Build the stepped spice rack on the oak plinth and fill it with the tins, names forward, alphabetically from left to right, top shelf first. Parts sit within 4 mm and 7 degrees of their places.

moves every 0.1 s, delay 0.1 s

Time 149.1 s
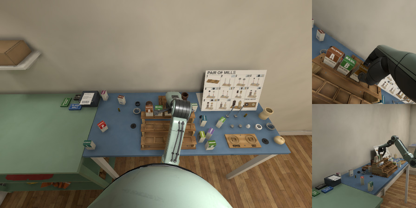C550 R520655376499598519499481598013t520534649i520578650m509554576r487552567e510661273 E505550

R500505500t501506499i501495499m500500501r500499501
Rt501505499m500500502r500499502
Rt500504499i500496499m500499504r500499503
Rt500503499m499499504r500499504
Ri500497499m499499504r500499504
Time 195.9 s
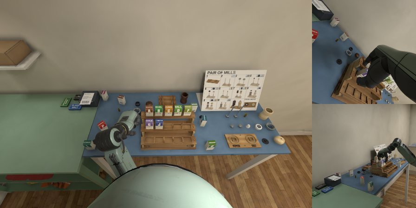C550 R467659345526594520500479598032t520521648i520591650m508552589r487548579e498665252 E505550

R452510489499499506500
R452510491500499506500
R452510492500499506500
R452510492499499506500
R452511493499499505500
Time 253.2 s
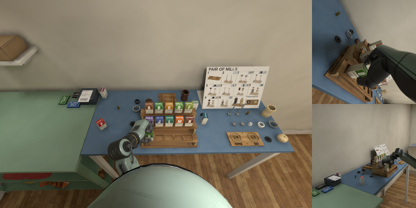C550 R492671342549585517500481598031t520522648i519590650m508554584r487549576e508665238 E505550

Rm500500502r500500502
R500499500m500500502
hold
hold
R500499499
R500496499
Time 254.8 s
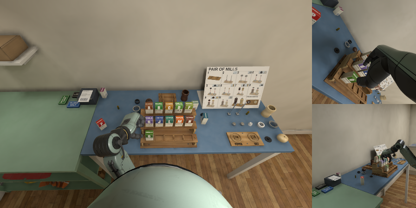C550 R476652339541589521489482598031t520521648i519590650m508553589r486549579e499665251 E505550

R452502507497487512500
R453502511497487512500
R455501515497487513500
R457501519497487513500
R462501523496487513500
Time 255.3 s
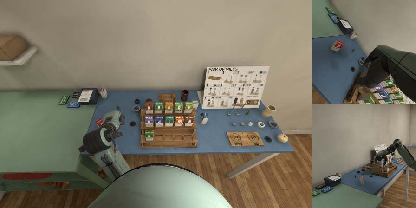C550 R451653343518596523472483594031t520521648i519590650m508553589r486549579e493664257 E505550

R465501525496487513500
R470501527495488513500
R474502527495488513500
R478503527495487513500
R481504527494488513500
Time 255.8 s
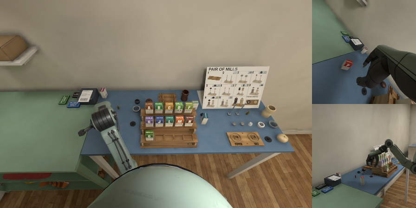C550 R430654357490599513452483586031t520521648i519590650m508553589r486549579e488660273 E505550

R485506526494488512500
R487508524494488512500
R490510522493489512500
R493512520492489512500
R495514518492489512500
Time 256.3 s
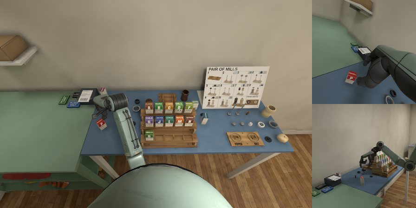C550 R421658368470595497438483576031t520521648i519590650m508553589r486549579e488657283 E505550

R496517516491490511500
R498523514491491510500
R499528511493493509500
R500527506496497505500
R500523501499499502500
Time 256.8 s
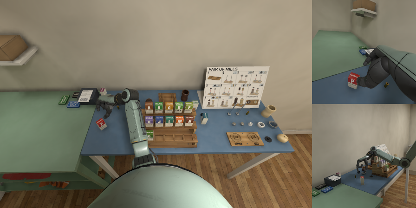C550 R418670375455585474427481566031t520521648i519590650m508553589r486549579e490653293 E505550

R500513499
R501504499
hold
hold
hold
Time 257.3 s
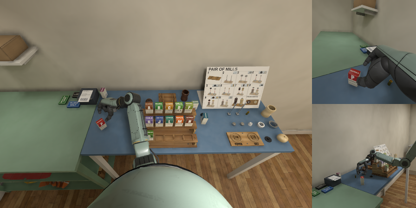C550 R418675375454585474427481566031t520521648i519590650m508553589r486549579e491653293 E505550

hold
R496505497t500503500i500497500
R493510494t500506500i501493500
R492513492t500510500i501490500
R492514491t500511500i501490500
R494514492500501500500i500496500
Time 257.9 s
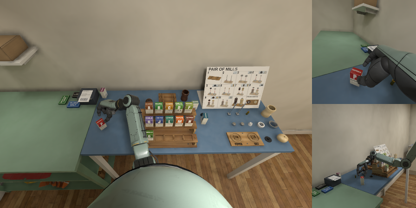C550 R415679372454585474427481566020t520529648i520583650m508553589r486549579e490655289 E505550

R496511495t499502500i500496500
R498507498t500503499i501494499
R499505499t501515495i503481494m500500497r500500497
Rt503527491i505471489m500500496
Ri504473490r500500496
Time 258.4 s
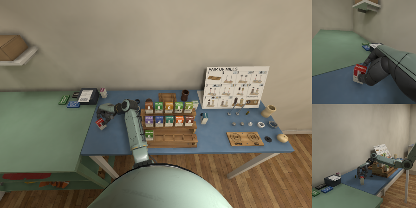C550 R414683371454585474428481566013t520533648i521578650m508553589r486549579e490655288 E505550

Rt502527491i504473490m500500496r500500497
Rm500500496r500500497
R500500500t502525492i504474491m500500496r500500497
R500497500t502524493i504475492m500500496r500501497
R502485499t502522493i504477492m500500496r500501497
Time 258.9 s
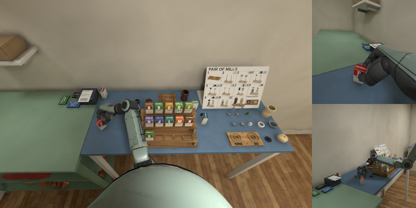C550 R414683371454585474428481566012t520534648i521577649m508553582r486549573e490655288 E505550

R506471498500501500500t502520494i503480493r500501497
R517461497500505500500t502517495i503483494m500500497r500501497
R529457495500508500500t502515496i502485496m500501497r500501497
R537460493500509500500i502486496r500501498
R541464491500509500500t502516496r500501499
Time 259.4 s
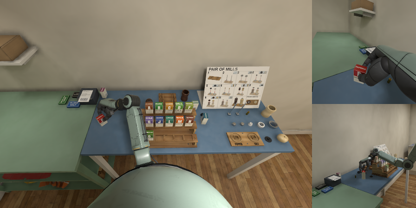C550 R423665369452585479434480573013t519533648i521577650m508554576r486551568e494657284 E505550

R544469490499509500500i502485496
R545471489499509500500t502517496
R547474487500509500500
R548475487500509500500
R548477486499509500500t502514496
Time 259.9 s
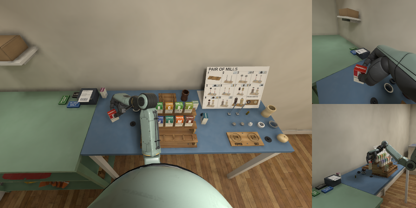C550 R445650364449585488447480582013t519533648i521577650m508554576r486552567e500660279 E505550

R548479486499508500500t502513497i502486496
R549481485499508500500t502512497i502487496
R550481484499509500500i502488497
R550483482499510499500i502489497
R550486482499510499500t502513497i502488497
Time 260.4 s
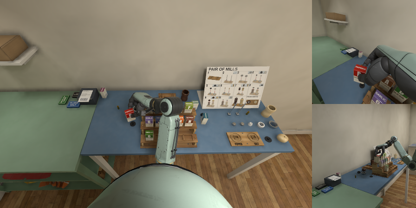C550 R475637356447585499465480591014t520533648i521577650m508554576r486552567e510661274 E505550

R550490481499511500500
R550495480499513500500
R548504479499515499500
R542516480499515499500
R528531486499511499500
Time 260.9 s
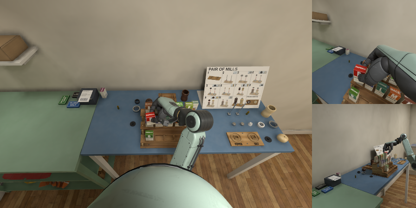C550 R502635345448585512489480597014t520533648i521577650m508554576r486552567e513663262 E505550

R515544493499506499500
R506552498500503500500t502512497i501489497
R502553500500501500500
R501543500
R501530500
